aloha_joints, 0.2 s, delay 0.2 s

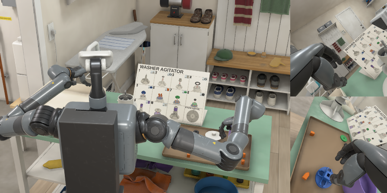R joints -22 69 34 96 105 -85 -61, 393 -556 106, 1 0 -100, 63 78 1, 40, tips 17 19 123, 26 75 125, 6 75 125, -13 40 67. L joints 25 59 -14 126 57 -44 17, 604 143 285, 46 -36 -81, -64 50 -58, 36, tips 17 -20 123, 26 -73 124, 6 -73 124, -15 -73 121. Torso joints 607. Base. Camera -1220 -272 1161, 88 7 -46, 8 -100 1
[0.437, 1.038, -0.249, 2.207, 0.998, -0.766, 0.289, 0.37, 0.017, -0.020, 0.123, 0.026, -0.073, 0.124, 0.006, -0.073, 0.124, -0.015, -0.073, 0.121, -0.390, 1.204, 0.592, 1.675, 1.838, -1.475, -1.063, 0.41, 0.017, 0.019, 0.123, 0.026, 0.075, 0.125, 0.006, 0.075, 0.125, -0.013, 0.040, 0.067, 0.607, 0.000, 0.000, 0.000]

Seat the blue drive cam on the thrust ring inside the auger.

[0.438, 1.037, -0.250, 2.207, 0.997, -0.767, 0.290, 0.37, 0.017, -0.020, 0.123, 0.026, -0.073, 0.124, 0.006, -0.073, 0.124, -0.015, -0.073, 0.121, -0.390, 1.192, 0.576, 1.666, 1.820, -1.458, -1.079, 0.42, 0.017, 0.019, 0.123, 0.026, 0.075, 0.125, 0.006, 0.075, 0.125, -0.013, 0.040, 0.067, 0.607, 0.000, 0.000, 0.000]
